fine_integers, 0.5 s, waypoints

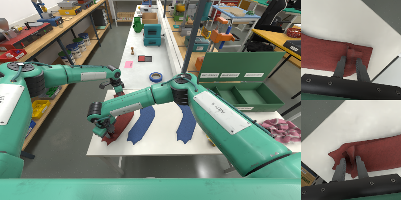R 417 227 19, 0 0 -100, 89 -45 0, 25. L 706 222 20, 0 0 -100, 90 43 0, 26. Base. Head 0 49. Camera 135 3 633, 66 0 -75, 0 -100 0
41715,22658,1945,26748,16415,-18,2502,70555,22163,1970,16691,26596,-16,2585,0,0,0,-13,8488

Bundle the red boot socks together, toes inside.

40899,23074,1945,26788,16438,-7,4244,71409,22521,1996,16658,26558,-23,4226,-4,6,2,-13,8482
